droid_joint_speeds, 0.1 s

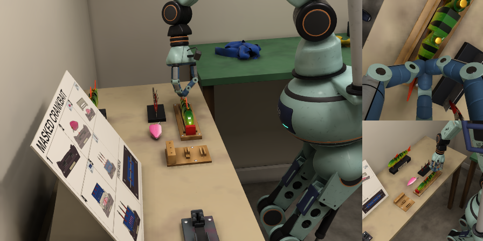R joints 12 21 121 29 37 -39, 382 -18 907, 0 28 -96, 100 3 1, 0, tips 0 -3 143, 6 6 141, -6 7 142. Torso joints 274. Base. Camera 478 1419 1398, -5 -93 -38, -100 8 -6

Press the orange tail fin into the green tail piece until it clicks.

[-0.01, -0.02, 0.00, -0.02, 0.02, 0.02, 0.98, 0.000, 0.000, 0.000, 0.000, 0.000, 0.000, 0.000, 0.000, 0.000, 0.000, 0.000, 0.000, 0.00]
